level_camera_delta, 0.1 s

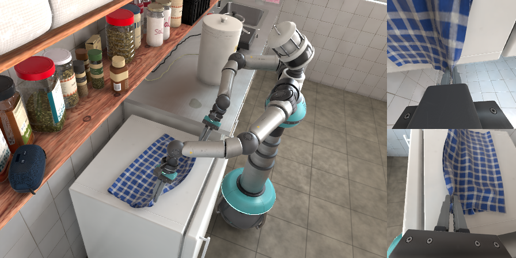R 152 1007 995, -39 76 -52, -85 -8 52, 7. L -35 1006 674, -28 88 -37, 88 8 -47, 4. Camera 1926, 8 67 74, 99 -12 0

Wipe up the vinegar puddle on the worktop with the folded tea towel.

R480461514503498505501 L497460510499498509502
